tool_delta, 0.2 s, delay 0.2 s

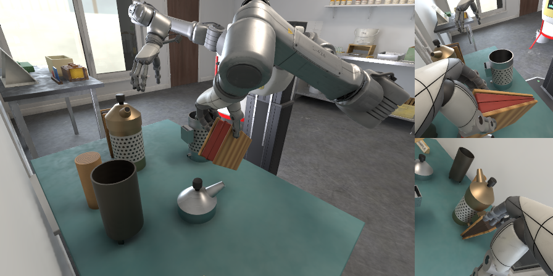R -213 218 839, 0 100 0, -40 0 -92, 103, tips 9 -8 133, 25 111 135, 6 111 135, -11 111 131. L 53 225 479, 28 92 27, 70 0 -72, 45, tips 13 -18 134, 25 -79 135, 7 -79 135, -11 -79 131. Camera 461, 2 47 88, 100 -4 0

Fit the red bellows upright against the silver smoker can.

R500500500500500500499t500501500i500500501m500500500r500500500 L489457481486474548485t503458487i498526492m500512497r500507498
